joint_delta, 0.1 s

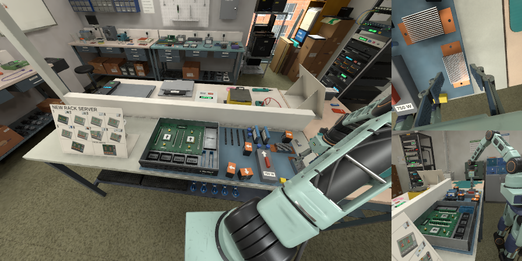R joints 64 44 11 91 -11 46 -40, 338 -452 75, 0 0 -100, -13 -99 0, 70. Torso joints 441. Base. Head -1 47. Camera 0 134 697, 68 -1 -73, -2 -100 0

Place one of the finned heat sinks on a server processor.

R499502500501500497501500 B500500500
